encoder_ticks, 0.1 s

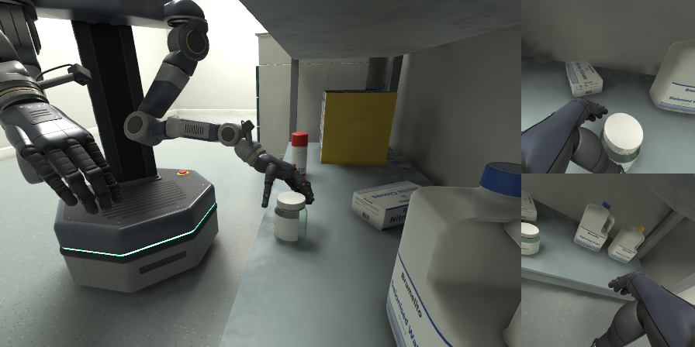R joints -5 24 3 108 17 -92 -14, 503 -114 220, 5 12 -99, 91 40 9, 96, tips 15 -12 123, 21 106 124, 4 106 125, -13 107 122, -28 104 102. L joints -82 32 116 101 -13 -33 38, 508 271 91, 63 -26 -73, -39 -92 0, 96, tips 15 12 123, 21 -106 124, 4 -106 125, -13 -107 122, -28 -104 102. Torso joints 109. Camera 927 -91 374, -78 52 -36, 56 83 -1
1991,2319,2087,3272,2246,998,1891,96,15,-12,123,21,106,124,4,106,125,-13,107,122,-28,104,102,1110,2416,3369,3201,1899,1669,2479,96,15,12,123,21,-106,124,4,-106,125,-13,-107,122,-28,-104,102,109

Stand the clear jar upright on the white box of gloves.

1991,2319,2087,3272,2247,998,1891,96,15,-12,123,21,106,124,4,106,125,-13,107,122,-28,104,102,1155,2422,3334,3139,1875,1713,2490,96,15,12,123,21,-106,124,4,-106,125,-13,-107,122,-28,-104,102,109
